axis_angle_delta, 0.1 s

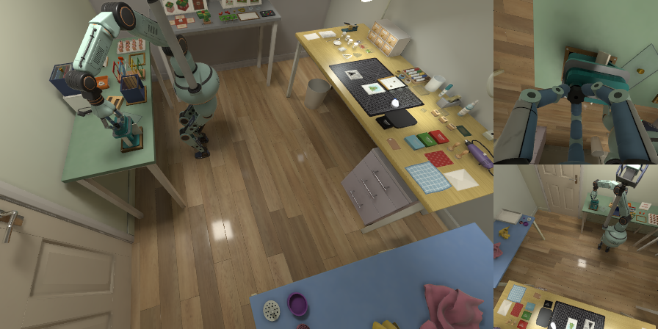R 281 523 995, 1 0 -100, -23 -97 -1, 21, tips 0 -19 145, 17 9 145, -15 10 145. Base. Camera -240 1318 1760, -10 -50 -86, -98 18 1

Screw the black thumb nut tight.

position: 0.1 -0.1 0.1; rotation: 0.00 -0.03 1.00 0.6; gripper: 0.7; thumb: 0.0 0.9 -0.4; index: -1.2 -0.6 -0.5; middle: 1.1 -0.6 -0.6
base: 0.0 0.0 0.0
